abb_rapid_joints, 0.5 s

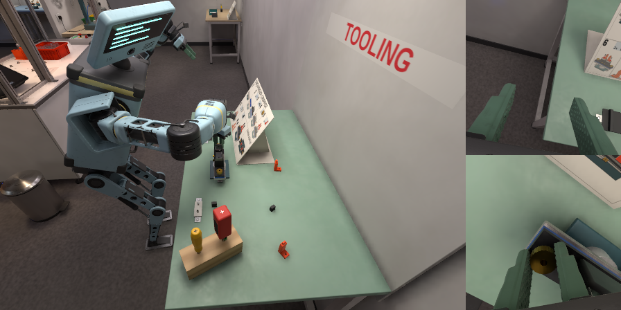R joints 124 43 -103 111 -87 81 28, 468 -189 932, 1 1 -100, 63 -78 0, 24. L joints 114 80 -46 131 -90 92 42, 427 350 1186, 65 -10 -76, -15 -99 0, 58. Torso joints 420. Base. Camera 335 -997 1590, 18 73 -66, 97 -23 1
T_ROB_R: MoveAbsJ [123.8,43.2,-103.0,111.2,-86.8,80.6,28.1], vmax, fine, tool0;
T_ROB_R: g_MoveTo 24.4;
T_ROB_L: MoveAbsJ [113.6,79.9,-45.8,130.5,-89.7,92.2,41.7], vmax, fine, tool0;
T_ROB_L: g_MoveTo 57.8;
Set_torso [420.3];
Set_base [0.0,0.0,0.0];

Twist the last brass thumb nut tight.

T_ROB_R: MoveAbsJ [124.9,43.2,-104.4,111.1,-85.9,80.1,88.0], vmax, fine, tool0;
T_ROB_R: g_MoveTo 17.1;
T_ROB_L: MoveAbsJ [113.8,79.8,-45.7,130.5,-89.6,92.5,41.8], vmax, fine, tool0;
Set_torso [419.4];
Set_base [-0.1,-0.1,0.0];
